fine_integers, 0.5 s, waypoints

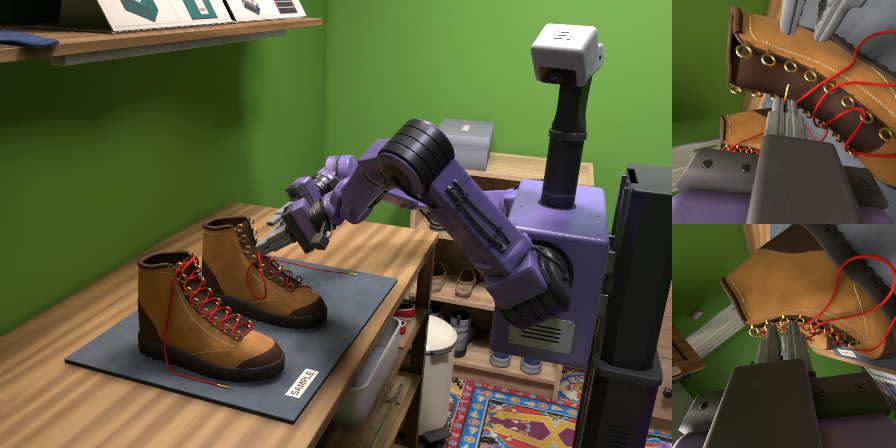R 615 16 176, 43 80 -42, -48 -19 -85, 12. L 600 110 163, 82 21 -53, -49 -19 -85, 3. Base. Camera 57 1267 671, 30 -89 -34, -94 -33 4
61478,1591,17596,-18381,8116,-941,1209,60009,11014,16328,-18124,13123,-7950,309,0,0,0

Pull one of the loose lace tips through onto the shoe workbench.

61443,1736,17651,-18394,8109,-946,1209,60786,10858,15920,-18128,12990,-8047,7,-3,0,1
